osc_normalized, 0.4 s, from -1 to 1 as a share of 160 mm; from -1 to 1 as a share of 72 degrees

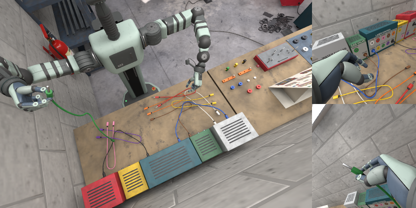R 443 -240 736, 27 96 -6, 96 -27 0, 2, tips 14 30 104, 14 52 105, 6 37 53, -8 37 46. L 414 289 253, -5 -59 -81, -100 9 0, 12, tips 12 -22 104, 13 -57 106, 5 -36 62, -8 -34 55. Base. Camera 732 -5 1092, -35 8 -93, 41 91 -8

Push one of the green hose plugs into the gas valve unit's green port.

[0.000, 0.000, 0.000, 0.000, 0.000, 0.000, 1.00, 0.000, 0.000, 0.000, 0.000, 0.000, 0.000, 0.000, 0.000, 0.000, 0.000, 0.000, 0.000, 0.000, 0.000, 0.000, 0.000, 0.000, 0.000, 0.71, 0.000, 0.000, 0.000, 0.000, 0.000, 0.000, 0.000, 0.000, 0.000, 0.000, 0.000, 0.000, 0.000, 0.000, 0.000]
